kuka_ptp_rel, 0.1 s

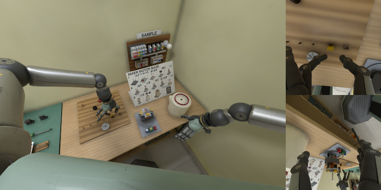R joints 92 70 -123 126 -38 -4 -29, 399 -206 947, 11 46 -88, -97 25 1, 126, tips 0 -76 145, 23 74 147, 0 74 147, -23 74 146. L joints 93 47 -122 106 -62 -6 -90, 466 277 907, -1 2 -100, 54 -84 -3, 32, tips 0 26 145, 23 -102 129, 0 -24 146, -23 -102 129. Torso joints 848. Base. Head 7 51. Camera 130 9 1569, 62 7 -78, 11 -99 0

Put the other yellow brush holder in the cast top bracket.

R: PTP_REL {A1 0.31, A2 0.15, A3 0.11, A4 0.24, A5 -0.34, A6 0.11, A7 0.22}
L: PTP_REL {A1 0.32, A2 0.39, A3 -0.52, A4 -0.09, A5 0.33, A6 0.16, A7 -0.52}
L: GRIP(31.8)
SET_torso({t1 -2.3})
